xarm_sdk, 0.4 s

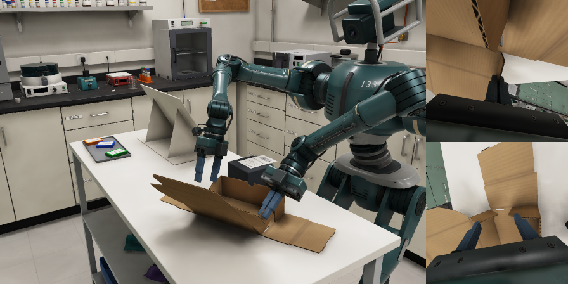R 567 -167 95, 34 11 -94, -89 -29 -35, 72. L 551 71 73, 76 6 -65, -17 98 -11, 2. Base. Camera 1144 685 555, -55 -77 -32, -81 59 -3
right.set_servo_cartesian([567.2, -166.5, 95.0, -159.3, -0.1, -71.7])
right.set_gripper_position(555)
left.set_servo_cartesian([550.9, 70.6, 72.7, -170.2, 48.9, -162.5])
left.set_gripper_position(18)
base.move(0.0, 0.0, 0.0)

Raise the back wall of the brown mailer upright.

right.set_servo_cartesian([566.3, -167.5, 88.8, -159.4, -0.2, -71.8])
right.set_gripper_position(563)
left.set_servo_cartesian([532.2, 66.6, 68.8, -168.0, 65.3, -164.1])
left.set_gripper_position(2)
base.move(-0.1, 0.0, 0.0)
